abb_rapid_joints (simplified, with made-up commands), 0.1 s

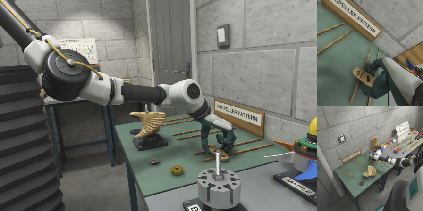R joints 12 36 59 20 -42 27, 443 -592 21, 0 1 -100, 80 -59 0, 46, tips 15 16 124, 24 77 126, 7 78 125, -10 40 66, -21 39 60. Torso joints 460. Base. Camera -148 -867 322, 74 63 -22, 64 -77 -7
MoveAbsJ [12.0,35.9,58.9,20.1,-42.1,27.0], v10, fine, tool0;
g_MoveTo 46.3;
Set_thumb [15.2,16.1,124.4];
Set_index [24.1,77.3,125.7];
Set_middle [6.6,77.6,125.1];
Set_ring [-9.7,40.4,66.2];
Set_little [-21.5,38.8,59.7];
Set_torso [459.8];
Set_base [0.0,0.0,0.0];

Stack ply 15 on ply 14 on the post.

MoveAbsJ [12.4,35.5,57.8,19.9,-41.4,26.6], v50, fine, tool0;
g_MoveTo 36.8;
Set_thumb [15.2,21.1,124.4];
Set_index [24.1,71.3,125.7];
Set_middle [6.6,72.6,125.1];
Set_ring [-9.8,40.7,66.1];
Set_little [-21.2,38.7,59.7];
Set_base [-0.2,0.0,0.0];
